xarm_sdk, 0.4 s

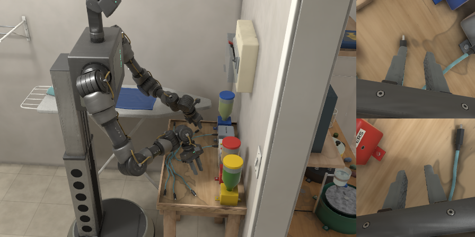R 523 -207 70, 36 -27 -89, -71 -70 -7, 27. L 536 185 63, 37 27 -89, 66 -75 4, 27. Base. Camera 422 -1563 1298, 0 83 -56, 100 1 2
right.set_servo_cartesian([523.5, -207.2, 69.6, -175.5, -26.6, -47.1])
right.set_gripper_position(207)
left.set_servo_cartesian([536.3, 184.8, 63.1, 177.2, -26.9, 42.5])
left.set_gripper_position(207)
base.move(0.0, 0.0, 0.0)

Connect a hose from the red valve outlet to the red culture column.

right.set_servo_cartesian([495.5, -278.2, 50.4, -179.4, -27.7, -59.8])
left.set_servo_cartesian([522.5, 193.3, 45.1, 180.0, -28.2, 50.2])
base.move(-0.1, 0.0, 0.0)
